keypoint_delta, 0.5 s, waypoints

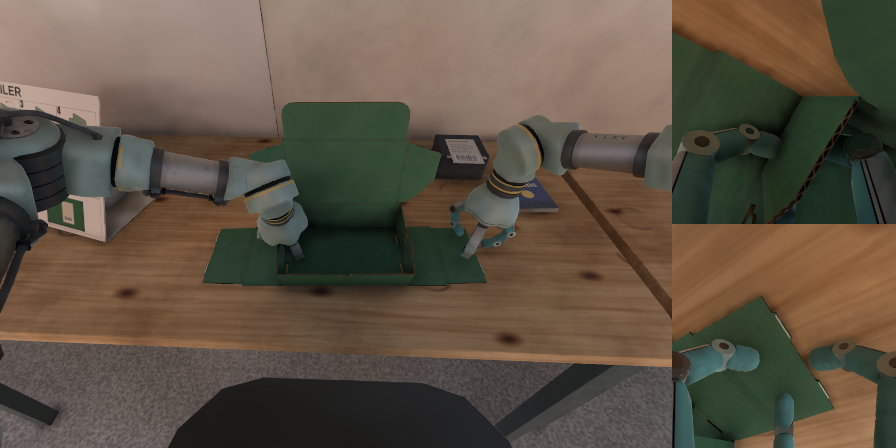R 280 505 450, -11 99 0, 48 5 -87, 46, tips 0 -31 134, 27 16 134, -26 15 132. L -100 518 471, 1 93 38, 51 -33 79, 1, tips 0 7 131, 11 -5 131, -6 -3 130. Base. Head 2 45. Camera 524, 0 70 71, 100 0 0

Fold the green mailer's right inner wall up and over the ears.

R501522502498499503503499495t500500499i500500499m498501500 L500514500496501497501498504t500495497i489505494m505503496 B500500500 E500500
